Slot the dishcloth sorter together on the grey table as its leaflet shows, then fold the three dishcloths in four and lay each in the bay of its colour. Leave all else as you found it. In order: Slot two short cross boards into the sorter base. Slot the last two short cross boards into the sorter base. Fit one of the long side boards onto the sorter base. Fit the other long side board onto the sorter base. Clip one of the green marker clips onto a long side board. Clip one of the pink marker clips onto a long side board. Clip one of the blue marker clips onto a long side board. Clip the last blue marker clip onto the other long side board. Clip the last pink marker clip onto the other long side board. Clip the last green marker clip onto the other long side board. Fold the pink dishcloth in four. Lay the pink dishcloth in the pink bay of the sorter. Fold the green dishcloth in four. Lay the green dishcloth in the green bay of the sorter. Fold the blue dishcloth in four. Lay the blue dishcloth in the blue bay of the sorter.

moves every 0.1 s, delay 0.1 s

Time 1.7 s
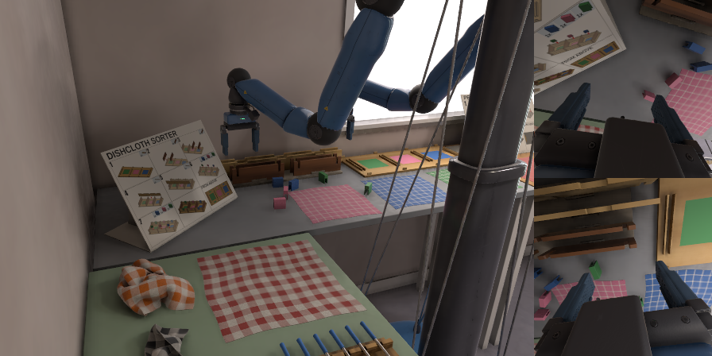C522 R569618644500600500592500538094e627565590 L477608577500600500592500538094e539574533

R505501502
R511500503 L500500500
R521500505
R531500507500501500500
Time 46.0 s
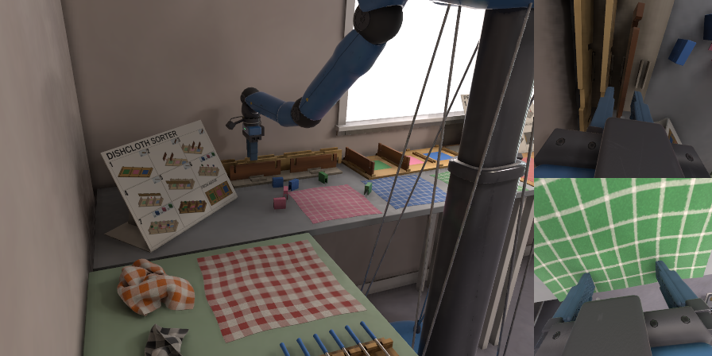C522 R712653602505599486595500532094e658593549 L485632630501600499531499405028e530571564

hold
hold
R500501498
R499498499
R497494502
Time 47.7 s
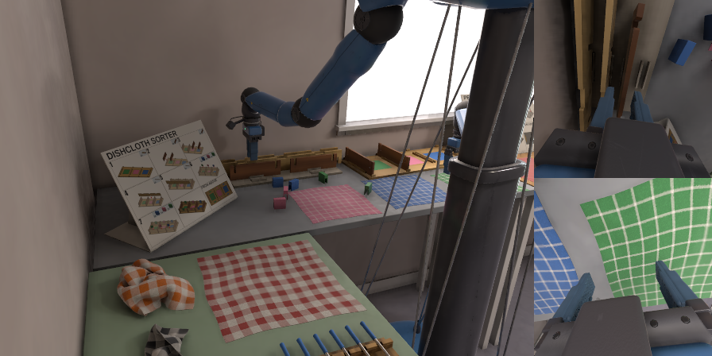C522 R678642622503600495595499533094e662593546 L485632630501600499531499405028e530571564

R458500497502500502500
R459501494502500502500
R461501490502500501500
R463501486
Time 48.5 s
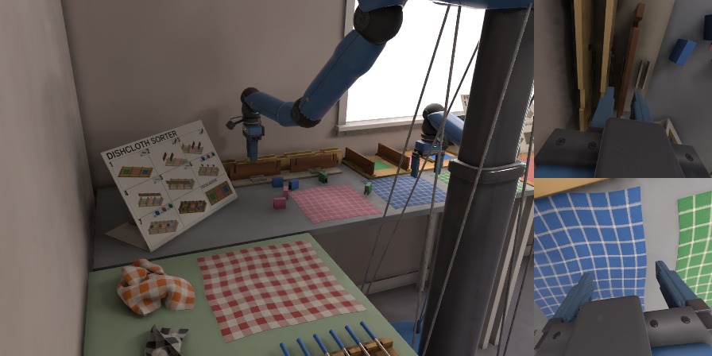C522 R646643611501600499595499533094e672591535 L485632630501600499531499405028e530571564

R477505467
R481507466
R489510465
R496513464
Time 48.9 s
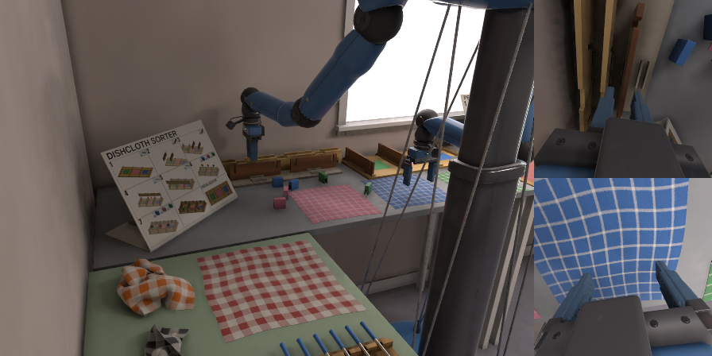C522 R636645596501600500595499533094e682588530 L485632630501600499531499405028e530571564

R500513468
R502511475
R502507483
R502504490
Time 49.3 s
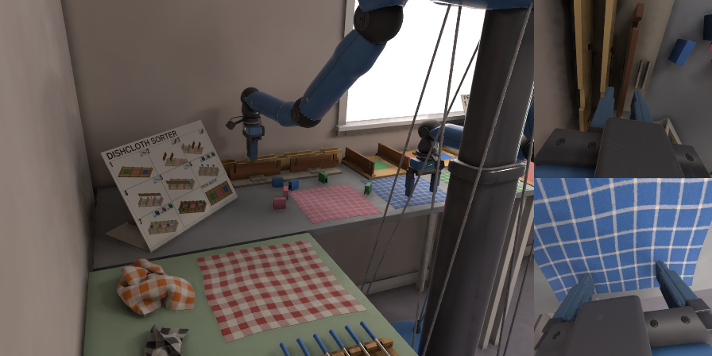C522 R636651584501600500595499533094e692585528 L485632630501600499531499405028e530571564

R501502496
hold
hold
hold
R500500500
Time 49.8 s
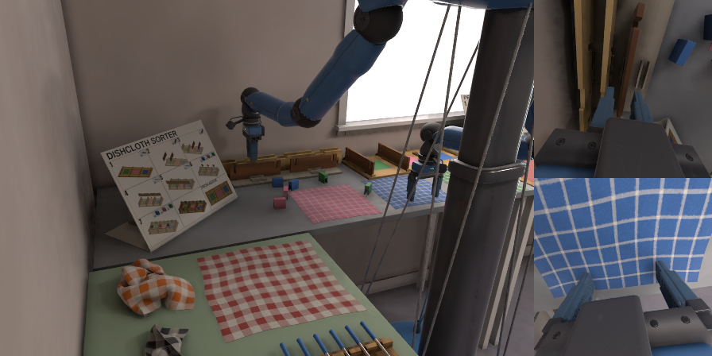C522 R636651582501600499595499533094e693584527 L485632630501600499531499405028e530571564

R499501500
R499502500
R500503500500500501500
R500504500
R500505500
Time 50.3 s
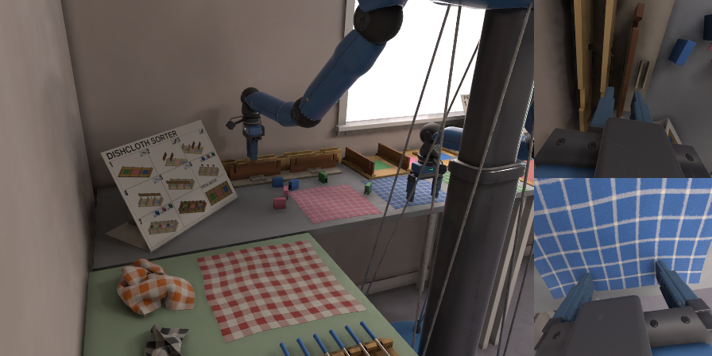C522 R636653582500600499595500533094e693584527 L485632630501600499531499405028e530571564

R500504500
R500503501
R500500500
hold
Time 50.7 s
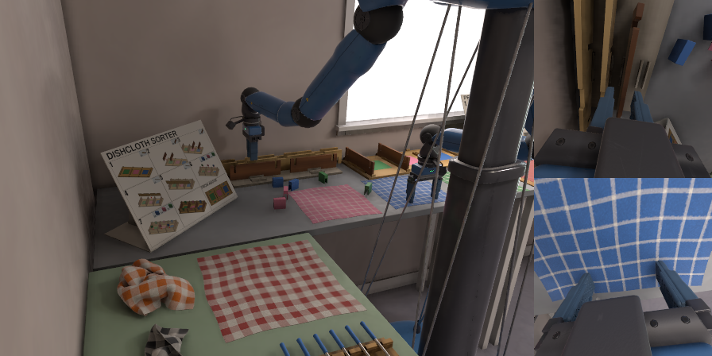C522 R636653582500600499595500533094e692585527 L485632630501600499531499405028e530571564

hold
hold
hold
hold
hold
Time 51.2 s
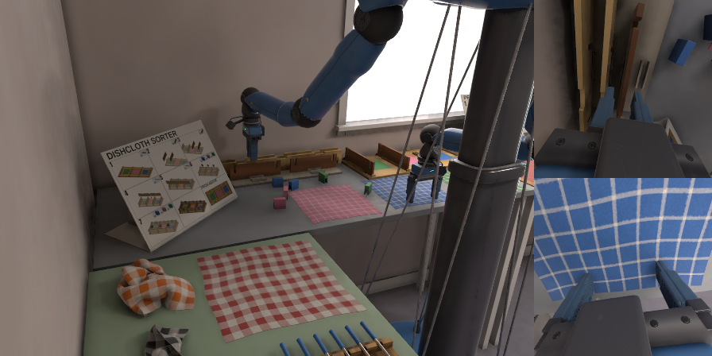C522 R636653582500600499595500533094e693585527 L485632630501600499531499405028e530571564

hold
R500501500
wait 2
R501502499
R501502497
R502501496
R502501495
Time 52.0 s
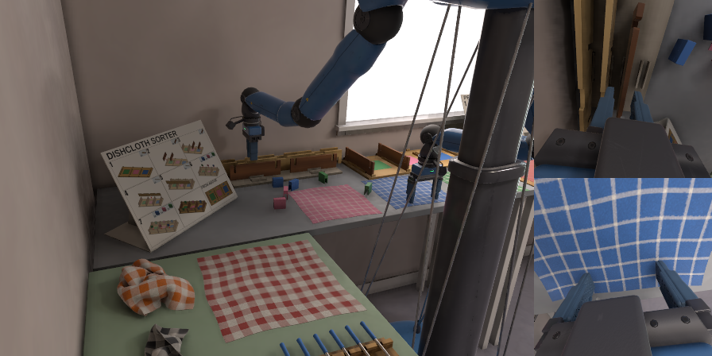C522 R636653582500600500595500533094e693584527 L485632630501600499531499405028e530571564

R502502494
R502502494
R503501494
R503501493
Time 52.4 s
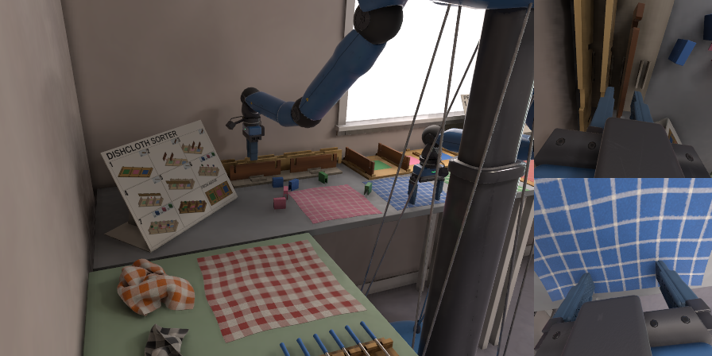C522 R637653579500600500595500533094e696583527 L485632630501600499531499405028e530571564

R502502493
R502502494
R503501494
R503501494
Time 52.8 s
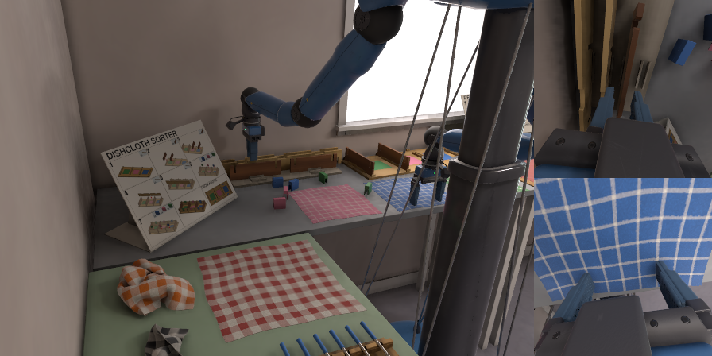C522 R638653577500600500595500533094e698582526 L485632630501600499531499405028e530571564

R502501495
R501502496
R501502497
hold
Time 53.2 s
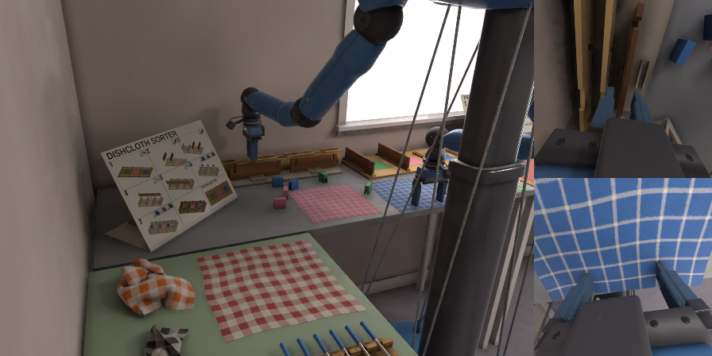C522 R638653576500600500595500533094e700581527 L485632630501600499531499405028e530571564

hold
R500497500
R499492501
R495485505500499501500
R490480510500497501500
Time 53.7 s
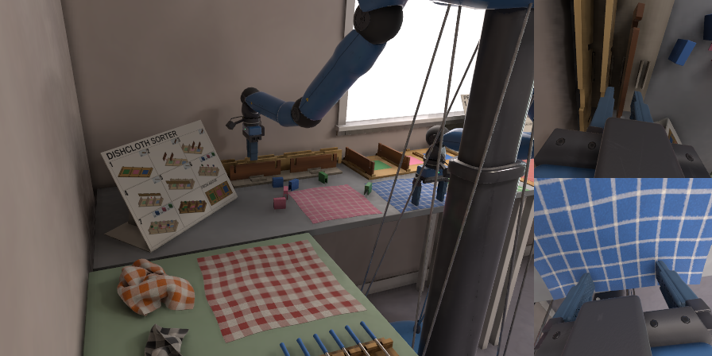C522 R638651576500600499594500533094e699582526 L485632630501600499531499405028e530571564

R482480517500492500500
R474483524500488499500
R470486528500486499500 L500501500
R469488529500485500500
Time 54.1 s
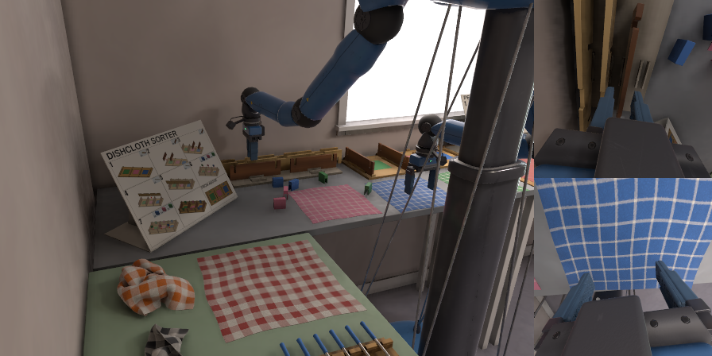C522 R628642586500600499588500548094e688588535 L485632630501600499531499405028e530571564

R469488529500485500500
R469488529500486500500 L500500499500499500500
R469488529500486500500
R469489528500485500495
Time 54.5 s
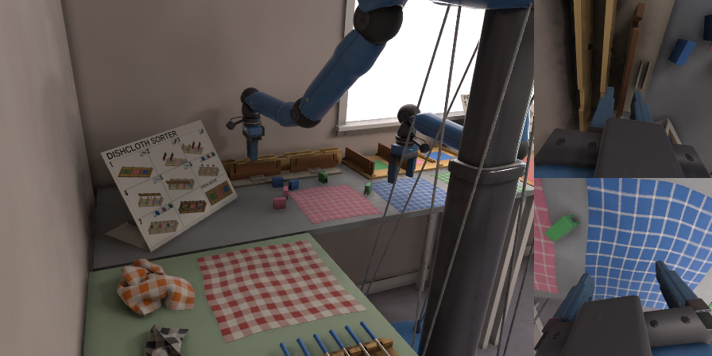C522 R616638598500600499577501564094e673593548 L485632630501600499531499405028e530571564

R469491526500485500500
R470492524501486501486
R472494521501485501500 L501500499
R473496519500485500477
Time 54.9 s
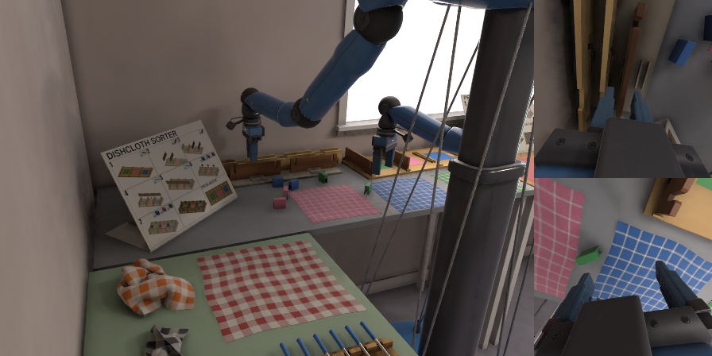C522 R602634609500600500560501580088e660594559 L485632630501600499531499405028e530571564

R473497518500485500500
R472497517500485500491
R472498517500485500500
R473498518500485501491 L500500500501499501500
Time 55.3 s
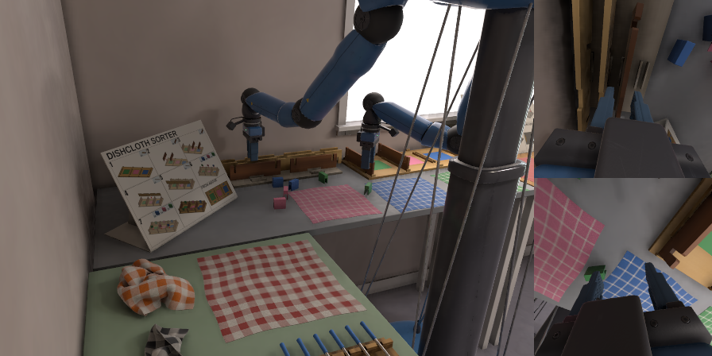C522 R590633617500600499540501592062e648592569 L486632629501600499531499405028e530571564

R473497518501485501500
R473497517501485500491 L500500499500500500500
R473497517500485500500
R473497518500485500491
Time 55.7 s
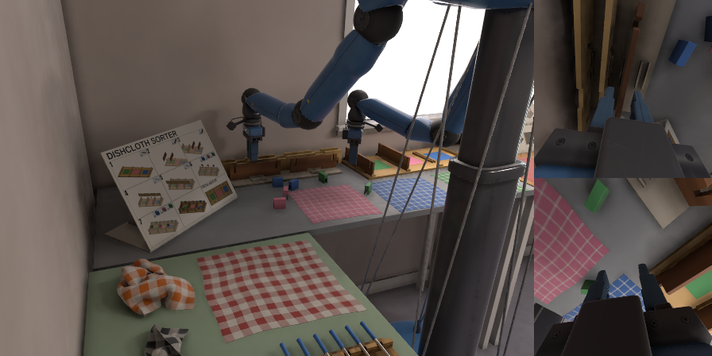C522 R578632625500600499518501598044e638587577 L486632629500600500532500405028e531572563

R473497518500484501500
R472497518500484501492
R473498519501485500500 L501500500
R473499521501486500500
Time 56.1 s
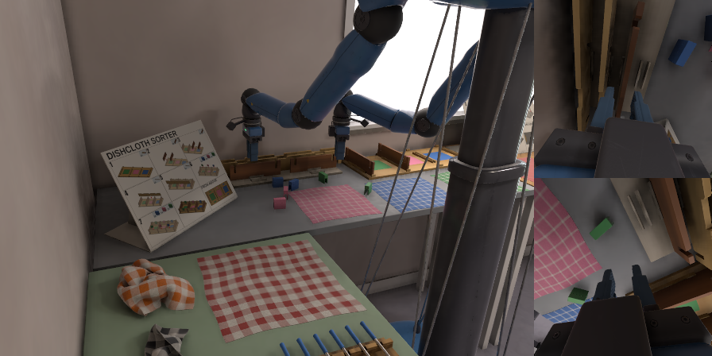C522 R566631633500600499494501600027e627580585 L485632629500600500532500405028e531572563

R473501526500487501500 L500500499500499500500
R474502530500488501500 L500500499
R478503528500490500500
R483502523501492500500
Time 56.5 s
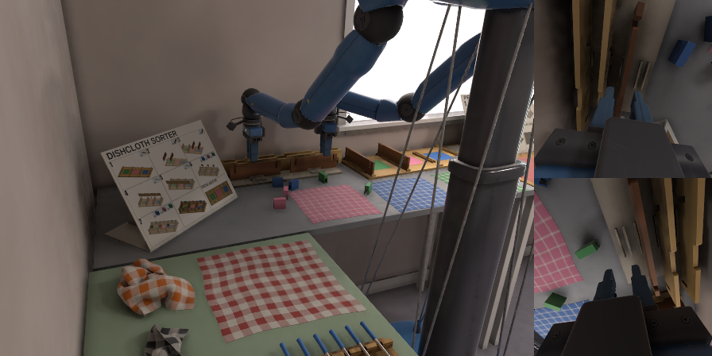C522 R555632645501600499475501597027e615568596 L486632629500600500533500406028e531572563

R489501515501495501500
R495500508501497501500
R498499504
hold
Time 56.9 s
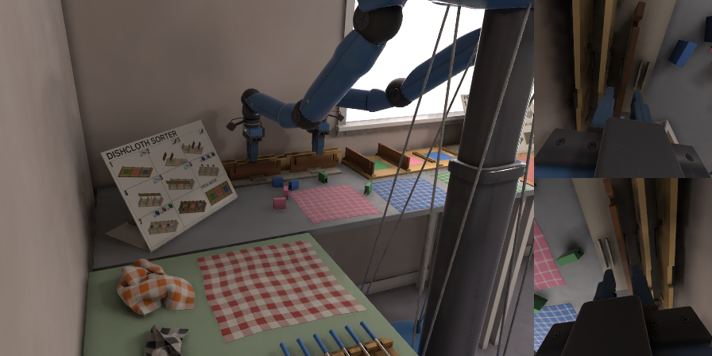C522 R551633651500600500468500595027e611562600 L486633629500600500533500406028e531572563

R500500500500500500500
hold
hold
hold
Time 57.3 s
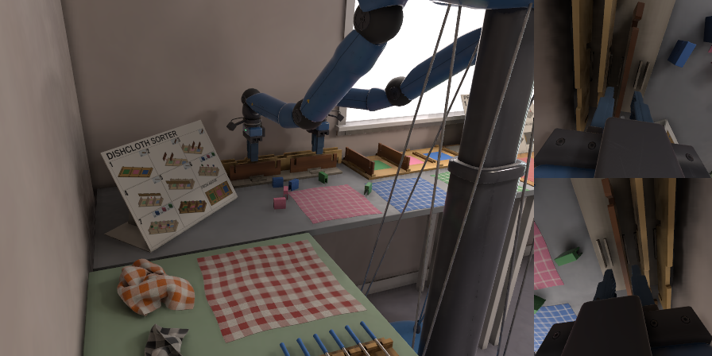C522 R551633651500600500467500595027e611562600 L486633629500600500533500406028e531572563

R500501500 L500502500
R500504500 L500504500
R500509500 L501508499
R500513500 L501513499
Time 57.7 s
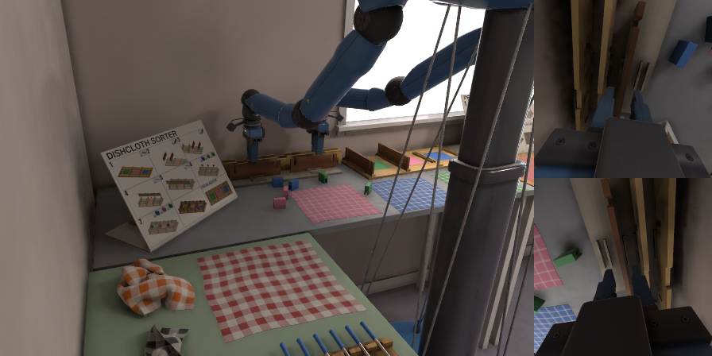C522 R551634651500600500467500595027e610561601 L486634629500600500533500406028e531572563

R500516500 L500517500
R500517500 L500518500
R500515501 L500516500
R500512500 L500512500
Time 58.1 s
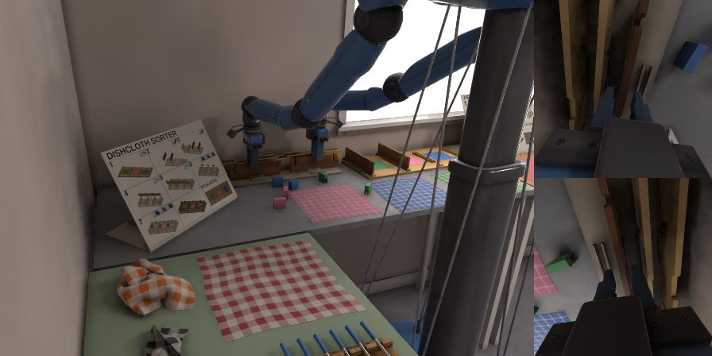C522 R550641651500600500467500595027e608556603 L486641629500600499533499406028e530571564

R499507500 L500507500501500501500
R500504500 L500505499
R500501500
hold
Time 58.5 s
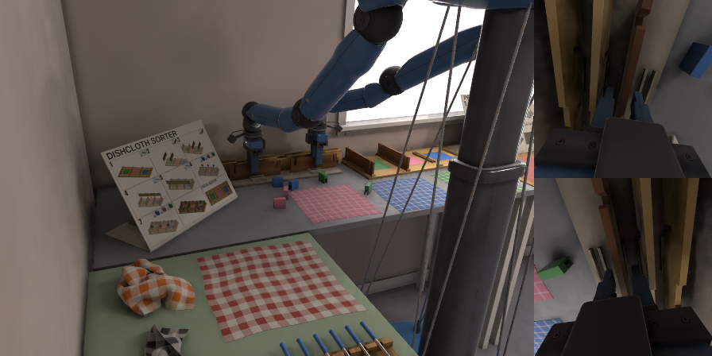C522 R550645652500600500467500595027e606553605 L486645629500600500533500406028e530571564

hold
R500500500500500500473 L501500500500500500472
hold
L500499500
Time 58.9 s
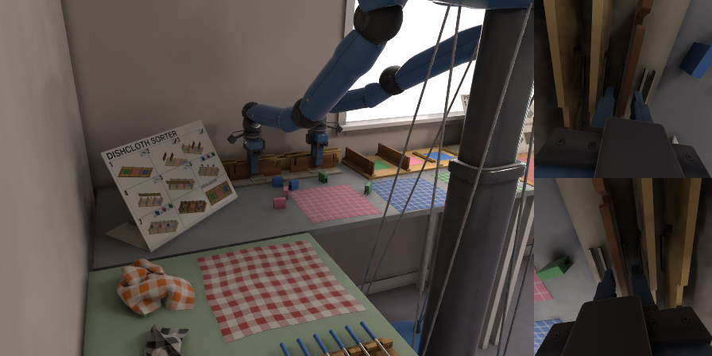C522 R550645652500600500467500595027e606553605 L486645629499600500533500406028e530571564

hold
hold
hold
hold
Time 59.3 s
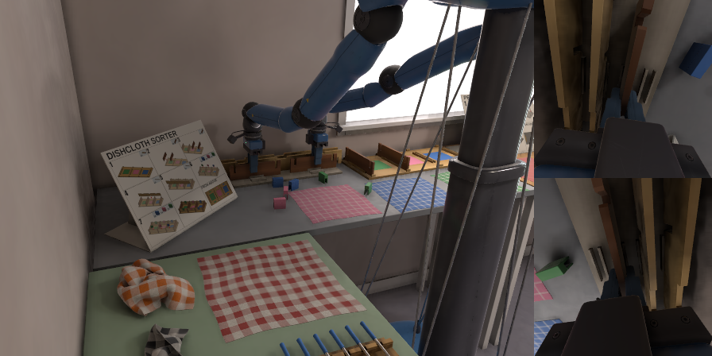C522 R550645652500600500467500595012e606553605 L486645629499600500533500406012e530571564

hold
R500497500 L500495500
R500493500 L500489500
R500488500 L501481499
R501483499 L502473498
